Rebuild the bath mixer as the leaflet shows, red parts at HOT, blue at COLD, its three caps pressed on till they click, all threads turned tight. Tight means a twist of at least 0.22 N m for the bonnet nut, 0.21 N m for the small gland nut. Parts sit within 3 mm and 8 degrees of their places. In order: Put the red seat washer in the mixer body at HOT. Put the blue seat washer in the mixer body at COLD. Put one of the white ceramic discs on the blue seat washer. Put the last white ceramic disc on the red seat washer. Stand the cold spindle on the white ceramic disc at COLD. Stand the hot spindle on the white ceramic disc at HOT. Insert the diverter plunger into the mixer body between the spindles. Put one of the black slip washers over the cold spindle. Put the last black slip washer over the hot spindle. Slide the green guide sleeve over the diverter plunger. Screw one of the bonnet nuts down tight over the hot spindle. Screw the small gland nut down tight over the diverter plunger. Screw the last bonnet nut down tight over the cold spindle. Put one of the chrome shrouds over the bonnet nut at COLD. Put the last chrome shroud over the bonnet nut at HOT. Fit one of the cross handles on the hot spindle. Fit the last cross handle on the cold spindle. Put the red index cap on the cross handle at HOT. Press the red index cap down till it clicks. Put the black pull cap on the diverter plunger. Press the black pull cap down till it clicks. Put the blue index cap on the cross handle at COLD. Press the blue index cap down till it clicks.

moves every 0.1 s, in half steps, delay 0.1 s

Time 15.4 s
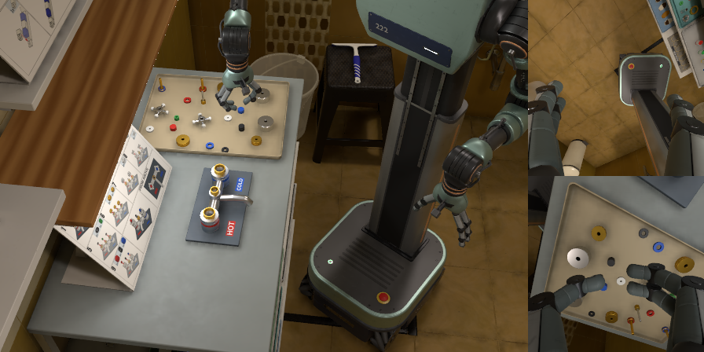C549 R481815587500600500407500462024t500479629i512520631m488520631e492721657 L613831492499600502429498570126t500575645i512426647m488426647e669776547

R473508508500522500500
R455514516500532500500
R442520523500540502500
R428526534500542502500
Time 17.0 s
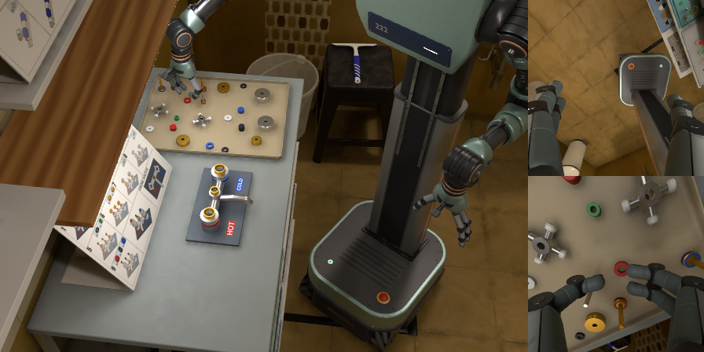C549 R437839627500600500425500566024t500479629i512520631m488520631e499740655 L613831492499600502428498570126t500575645i512426647m488426647e670775547

hold
hold
hold
hold
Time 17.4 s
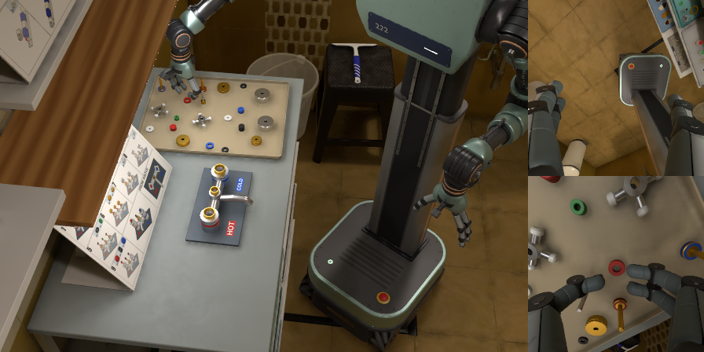C549 R436840627500600500428500569024t500479629i512520631m488520631e499741655 L613831492499600502429498570126t500575645i512426647m488426647e670775547

hold
R504496496
hold
R502496498
hold
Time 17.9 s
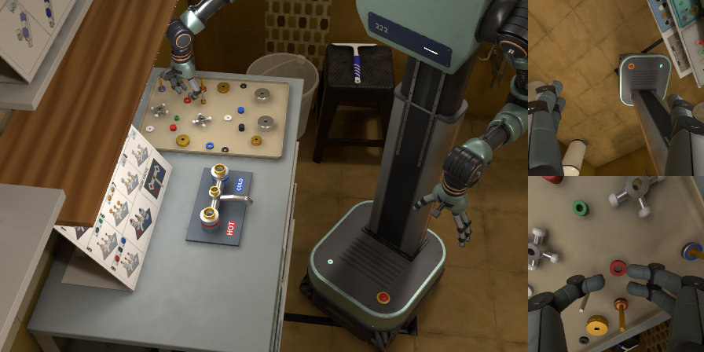C549 R436839627500600500428500569024t500479629i512520631m488520631e499741655 L613831492499600502428498570126t500575645i512426647m488426647e670775547

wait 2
R504500500
R504504502
R504508504
R504508504
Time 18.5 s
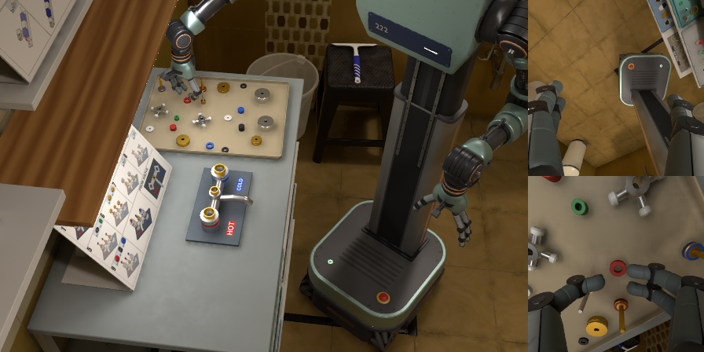C549 R437840627500600500428500569024t500479629i512520631m488520631e499741654 L613831492499600502428498570126t500575645i512426647m488426647e670775547

R502508504
R502508504
R504508502
R504508502
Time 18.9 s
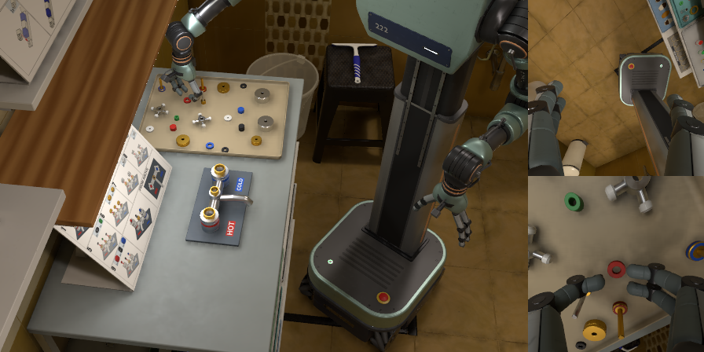C549 R437843628500600500428501569024t500479629i512520631m488520631e501744653 L613831492499600502429498570126t500575645i512426647m488426647e669776547

R502508500
R502508500
R502508500
R502508500
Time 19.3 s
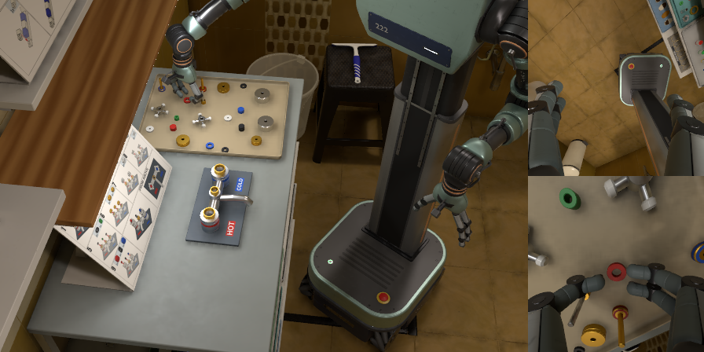C549 R437845628500600500428501569024t500479629i512520631m488520631e501746652 L613831492499600502429498570126t500575645i512426647m488426647e670775547

R502508500
R502508500
R504510498
R504510500
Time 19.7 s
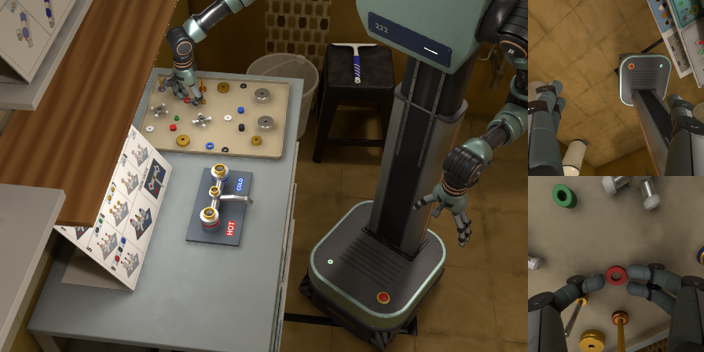C549 R437848628500600500428500569024t500479629i512520631m488520631e502749650 L613831492499600502429498570126t500575645i512426647m488426647e669776547

R502498500
hold
hold
hold
